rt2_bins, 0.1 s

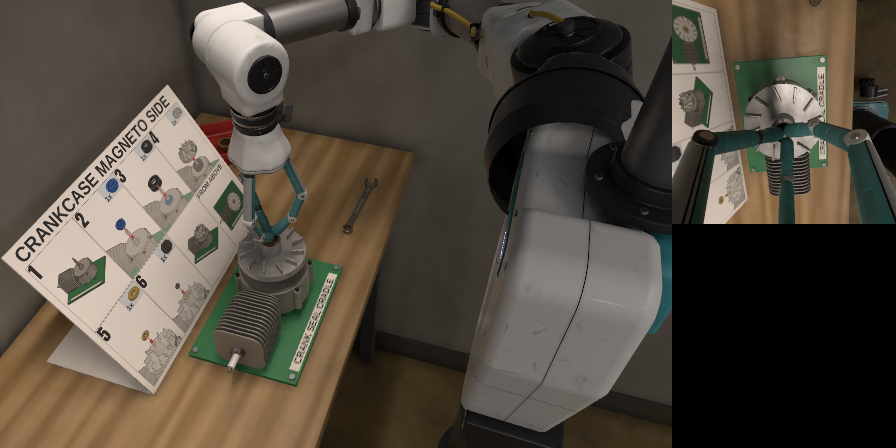R 383 -213 165, -1 0 -100, -84 54 0, 3, tips 0 -7 197, 9 2 198, -5 7 198. Base. Camera 81 346 815, 23 -67 -71, -94 -33 0

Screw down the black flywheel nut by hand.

0 128 128 128 128 128 128 255 128 128 128 128 128 128 128 128 128 128 128 128
